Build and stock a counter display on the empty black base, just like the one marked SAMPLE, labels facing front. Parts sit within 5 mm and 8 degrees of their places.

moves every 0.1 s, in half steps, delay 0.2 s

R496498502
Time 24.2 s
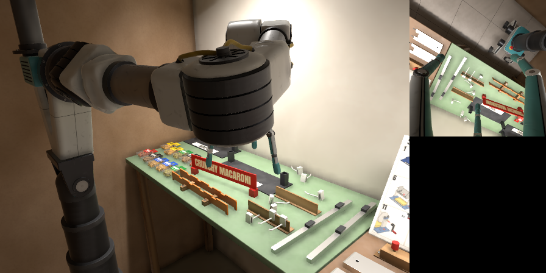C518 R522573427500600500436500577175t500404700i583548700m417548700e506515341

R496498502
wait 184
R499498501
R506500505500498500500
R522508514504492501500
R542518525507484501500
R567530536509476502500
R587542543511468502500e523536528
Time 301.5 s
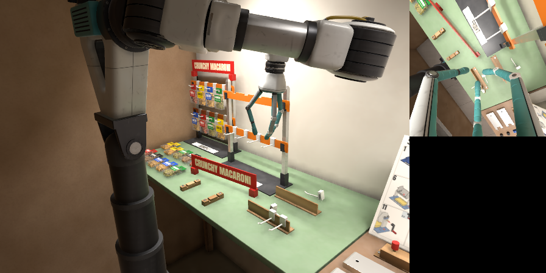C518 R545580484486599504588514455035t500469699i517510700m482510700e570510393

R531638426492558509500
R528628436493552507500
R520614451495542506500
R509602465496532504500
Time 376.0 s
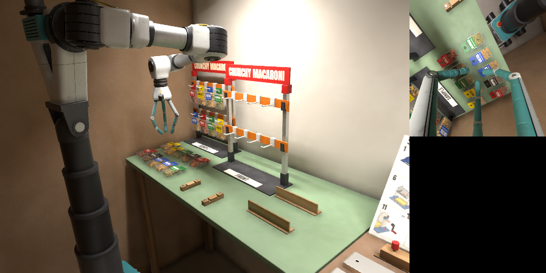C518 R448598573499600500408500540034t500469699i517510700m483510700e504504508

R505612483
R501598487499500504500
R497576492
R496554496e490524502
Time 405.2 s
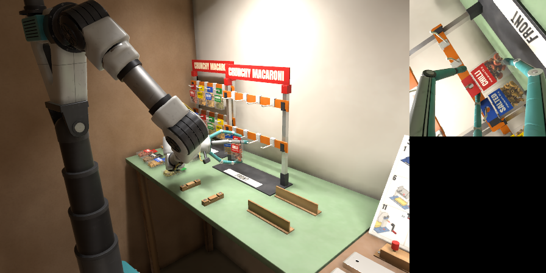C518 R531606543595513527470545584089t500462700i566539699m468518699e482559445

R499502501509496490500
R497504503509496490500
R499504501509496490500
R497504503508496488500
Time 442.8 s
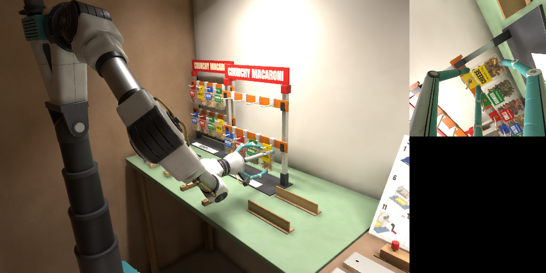C518 R551607513580505560446549569075t500471700i561536700m474517700e470546405

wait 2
Rt500494500i505503500m494503500
hold
Rt500493500i507504499m494504500
Rt500493500i503501499m496502500
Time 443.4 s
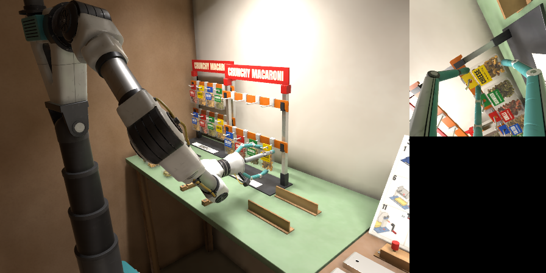C518 R551607514580505560446549569077t500470700i562536700m473517700e470547405

Rt500496500i500499500m498500500
Rt500499500m500499500
Rt500501500
Ri499500500
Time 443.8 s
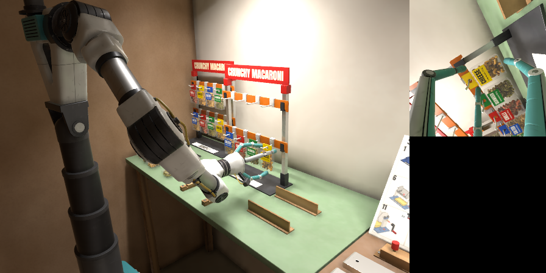C518 R551607514580505560446549569091t500461700i568539699m467520700e470547405

Rt500501500
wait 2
R481496488
R465496477
R450494466
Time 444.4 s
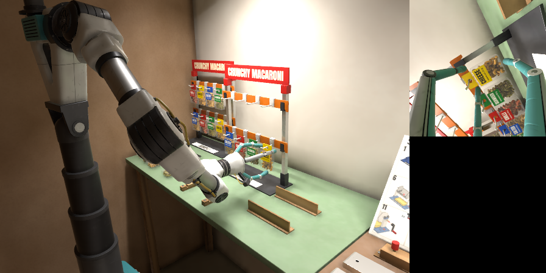C518 R551607513580505560446549569089t500462700i566538700m467519700e470547405

R443490462
R441488466500500500500
R442488478499500504500
R439488496498500509500
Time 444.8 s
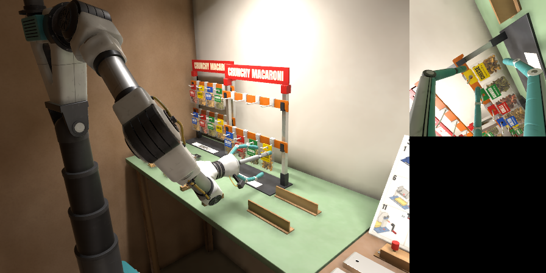C518 R545607509580505560446549569089t500462700i566538700m467519700e469544402

R432488517494500516500
R416488540491500525500
R399486560488500532500e475506489
R380484575485500538500e469520496
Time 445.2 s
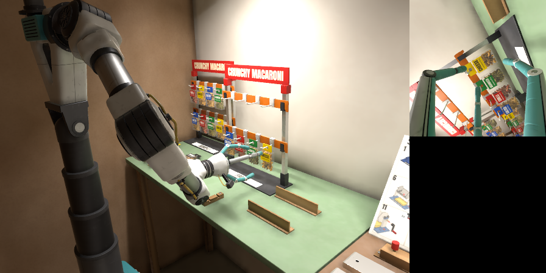C518 R536605507580509560444548568089t500462700i566538700m467519700e466541397

R369482587483500543500e465534509
R364484593483500546500e462552525
R361488599483500546500e463568545
R363492603481500545500
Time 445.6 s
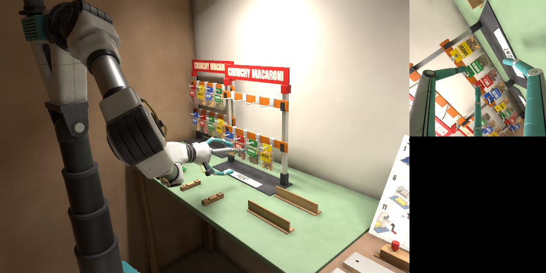C518 R519605517577528558436541565089t500462700i566538700m467519700e461544396

R364494607481500545500
R367498609480500544500
R369500611481500542500
R372502613481502542500
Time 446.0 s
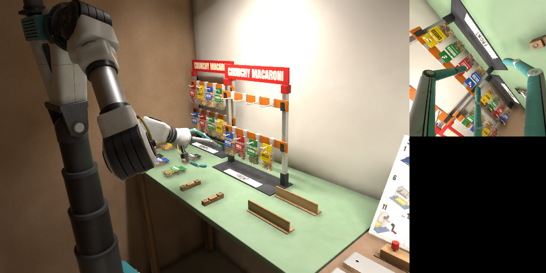C518 R498605532567551553428530563089t500462700i566538700m467519700e454557406

R373504615482502541500
R374504618482502541500
R375506619481502539500
R379506620480504541500
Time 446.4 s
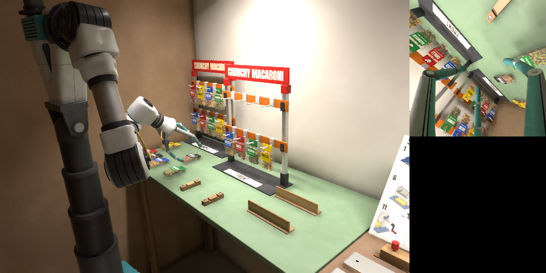C518 R477607549554570546423519561089t500462700i566538700m467519700e444573429

R381508621478504542500
R385510623480504544500
R387512624478504545500
R388514625478506545500
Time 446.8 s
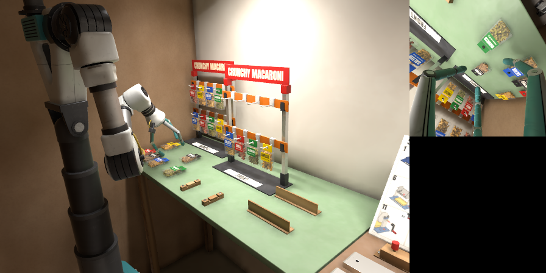C518 R457610567538585537422509562089t500462700i566538700m467519700e433582457

R390516627477506544500
R392518626476506545500
R398520626476506545500e480444654
R407520616478506542500e515442637
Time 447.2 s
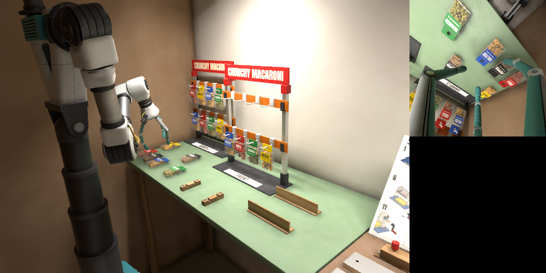C518 R439613586518595525423498564089t500462700i566538700m467519700e423580485

R422518602481506536500e538442617
R441514576486504528500e543452587
R458510553491504522500e540462560
R475506531e529476534
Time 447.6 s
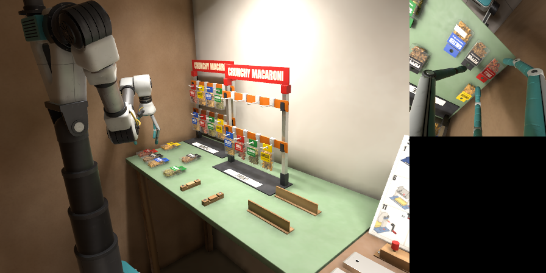C518 R422617604496599512427489567089t500462700i566538700m467519700e422571508

Re518488516
R496500504500500503500
R497498500
hold
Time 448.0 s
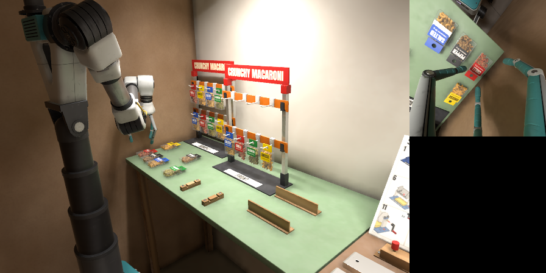C518 R416619611487599507429486569089t500462700i566538700m467519700e426566516

hold
Rt500502500i493496501m493504500
hold
Rt500502500i494496501m493504500
Ri496498500m494503500
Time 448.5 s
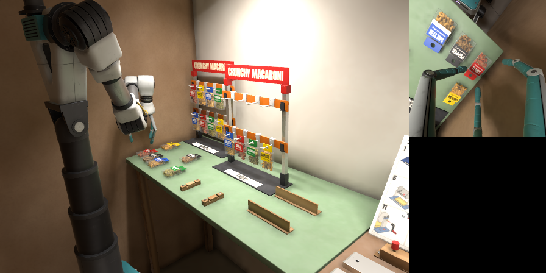C518 R416619611487599508429485569088t500463700i562536700m464521700e427566516

hold
Ri498499500m497502500
Ri498498500
hold
Ri498499499
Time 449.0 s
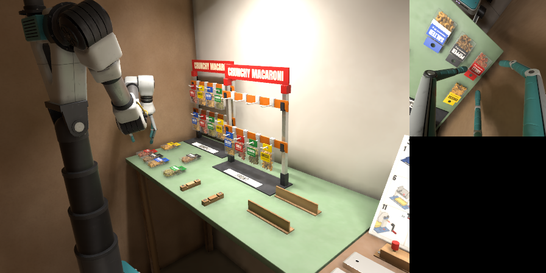C518 R416619611487599508429485569088t500464700i556532700m456526700e427566516

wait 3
R494516500e513500501
R490536502e525500499
R487554502e535500497
R486564501e535498497
R486562501e524500497
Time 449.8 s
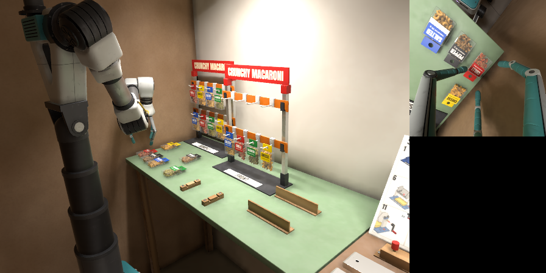C518 R416622611487599508429485569087t500464700i554531699m456526700e428566516

R490558499
R493548499
R494538497
R496526499
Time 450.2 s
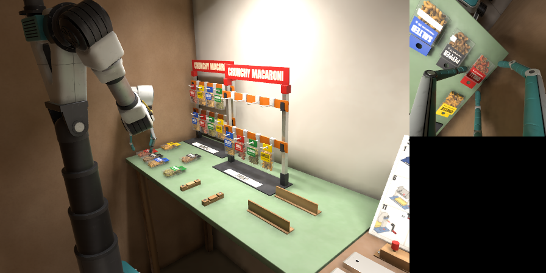C518 R414632611487599507429486569087t500464700i554531699m456526700e432566515

hold
hold
hold
hold
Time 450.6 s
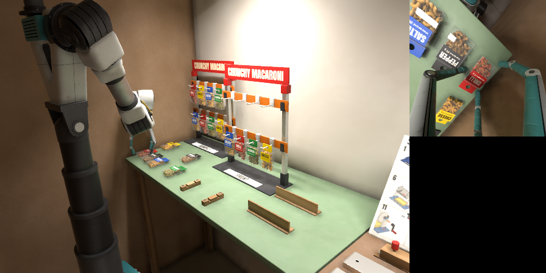C518 R414636611487599508429485569087t500464700i554531699m456526700e432567515

Rt500506500i492495500m508495499
hold
Rt500506500i492495500m507495500
Rt500506500i492495500m506496500
Rt500507499i492496500
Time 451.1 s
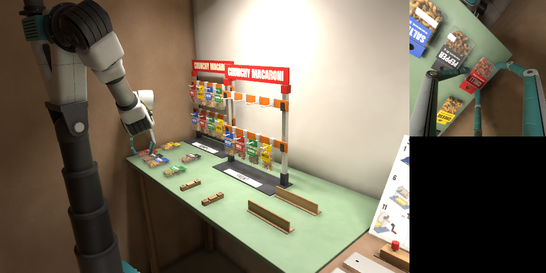C518 R414636611487599508429485569075t500469700i548528700m462522700e432567515

Rt500509499i492496500m507495500
Rt500509498i492496500m508495499
Rt500509498i492495500
Ri492495500
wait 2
